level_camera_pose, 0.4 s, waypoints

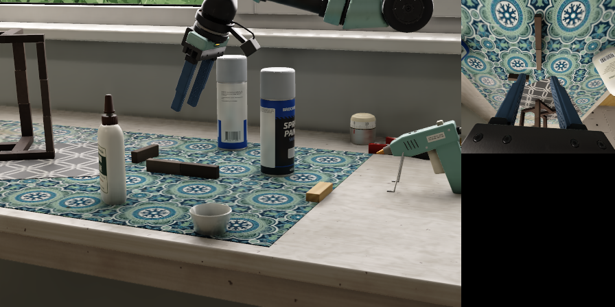R -86 248 1398, -35 91 21, -51 0 -86, 42. Camera 389, 0 24 97, 100 1 0
R479562600465591521449500414042

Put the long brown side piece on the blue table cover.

R478584600
